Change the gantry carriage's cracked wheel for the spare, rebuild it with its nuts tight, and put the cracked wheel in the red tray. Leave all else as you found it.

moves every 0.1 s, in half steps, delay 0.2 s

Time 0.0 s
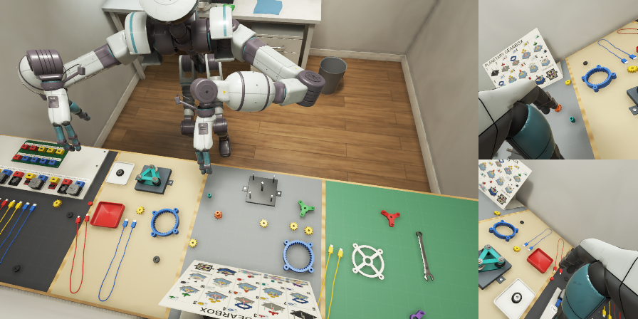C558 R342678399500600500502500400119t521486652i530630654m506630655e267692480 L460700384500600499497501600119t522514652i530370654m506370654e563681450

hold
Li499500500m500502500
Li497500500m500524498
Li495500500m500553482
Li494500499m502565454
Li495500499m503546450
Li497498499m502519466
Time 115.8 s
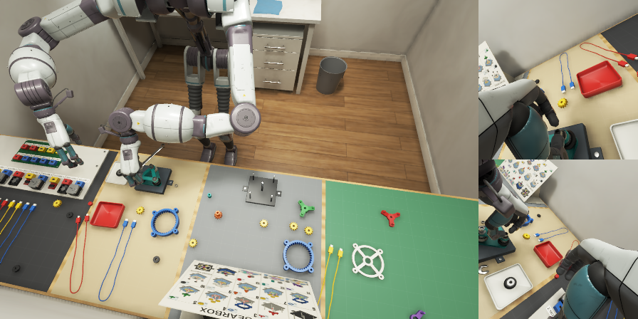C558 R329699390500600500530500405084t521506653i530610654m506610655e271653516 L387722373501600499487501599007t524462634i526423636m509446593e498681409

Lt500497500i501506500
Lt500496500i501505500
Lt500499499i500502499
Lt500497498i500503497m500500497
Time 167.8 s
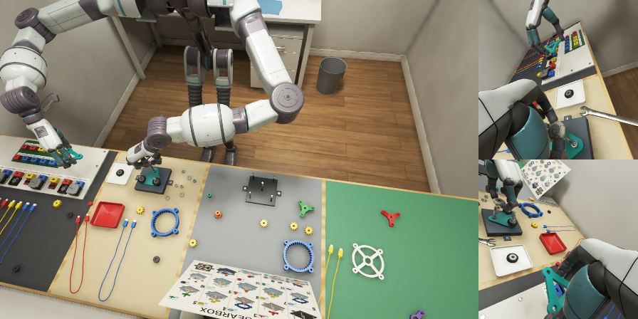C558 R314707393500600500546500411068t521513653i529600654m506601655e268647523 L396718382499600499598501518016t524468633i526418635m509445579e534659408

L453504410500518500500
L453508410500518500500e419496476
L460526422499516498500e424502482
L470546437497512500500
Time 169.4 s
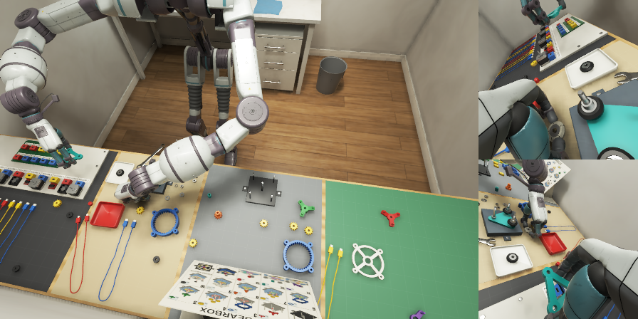C558 R314707393500600500546500411068t521513653i529600654m506601655e268647523 L381742354500600499600500499015t524468633i526418635m509445579e505668404

L500500500t500497499i501504499
Rt501521498i500487499 L500498500t500499500i500501500
Lt500501500i500499500
L500492500
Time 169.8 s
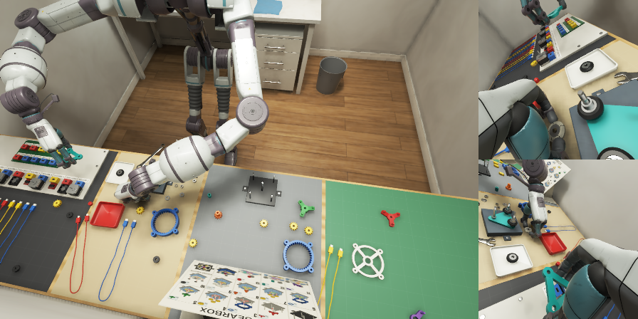C558 R314707393500600500546500411068t523512654i529600654m505601655e268647523 L381741354500600499600500499016t524468634i526418635m509445579e505668404

L500470500t500501499i500500499
L502440499t500502499i500499499
Rt499521498m501494499 L499412498t500505500i499495500m500500501e514456486
L497396503500498500500t500509502i499490500m500501507e515446483
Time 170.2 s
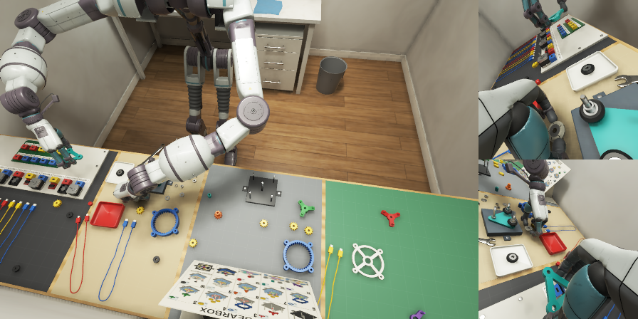C558 R314707393500600500546500411068t523513654i529600654m505601655e268647523 L381738354500600499600500499018t524469634i526416635m509445579e505667403

L487398516500492500500t500505500i499493500e513448484
L474416531500482500500t500501499i500497500m500500507e510456487
L456446554502468499500m500500507
L440472569502458499500m500500506
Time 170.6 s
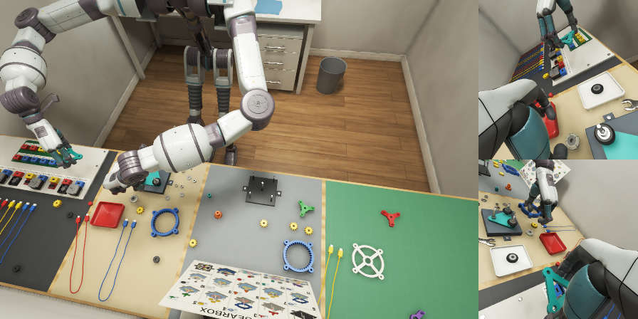C558 R314707393500600500546500411068t521513653i529600654m506601655e269647523 L381720355500600498600500502029t524477634i525408635m509446584e509658400

L430492582500452500500m500500504
L430498585500450500500m500500502
L431508584500450500500
L438520576500454500500
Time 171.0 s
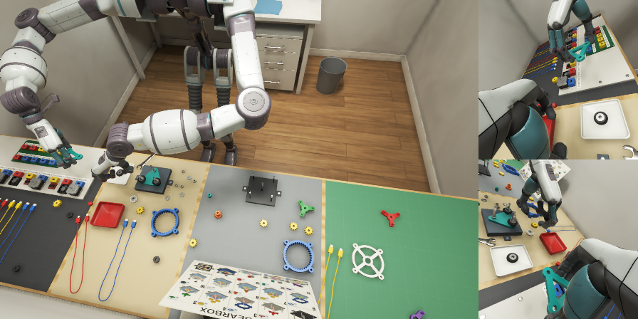C558 R314707393500600500546500411068t521513653i529600654m506601655e268647523 L368712371501600499594499533028t524476633i525408635m509446592e506654399

L451548557500466500500
L469572538500478500500e460552517
L485584520500488500500e478546518
L497574505
